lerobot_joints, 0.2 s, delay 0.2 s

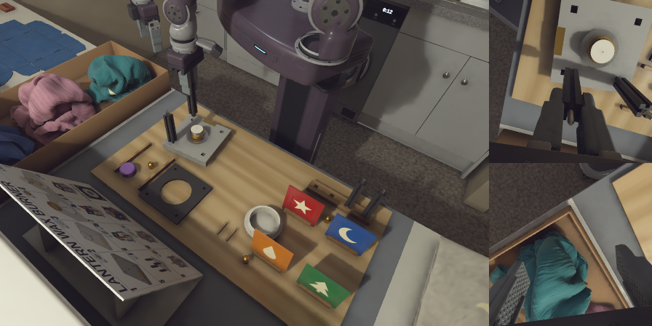R joints 21 18 29 123 -1 10 -21, 313 -289 206, 0 0 -100, 0 100 0, 94. L joints -45 31 27 106 -2 17 -15, 301 -51 175, -1 2 -100, 88 47 0, 19. Torso joints 814. Base. Camera 595 617 720, -39 -50 -78, -83 56 6
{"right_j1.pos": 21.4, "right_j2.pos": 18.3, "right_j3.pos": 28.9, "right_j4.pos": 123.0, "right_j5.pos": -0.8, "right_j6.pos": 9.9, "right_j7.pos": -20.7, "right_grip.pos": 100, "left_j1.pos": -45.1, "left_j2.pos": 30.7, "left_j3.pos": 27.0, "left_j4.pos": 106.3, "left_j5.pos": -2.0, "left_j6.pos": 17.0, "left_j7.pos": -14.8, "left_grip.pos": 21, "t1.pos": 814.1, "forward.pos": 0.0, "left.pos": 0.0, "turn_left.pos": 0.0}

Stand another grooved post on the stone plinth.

{"right_j1.pos": 21.4, "right_j2.pos": 18.3, "right_j3.pos": 28.9, "right_j4.pos": 123.0, "right_j5.pos": -0.5, "right_j6.pos": 9.9, "right_j7.pos": -20.9, "right_grip.pos": 100, "left_j1.pos": -47.0, "left_j2.pos": 34.3, "left_j3.pos": 27.5, "left_j4.pos": 103.4, "left_j5.pos": -0.3, "left_j6.pos": 15.4, "left_j7.pos": -14.4, "left_grip.pos": 12, "t1.pos": 814.1, "forward.pos": 0.1, "left.pos": 0.0, "turn_left.pos": 0.0}
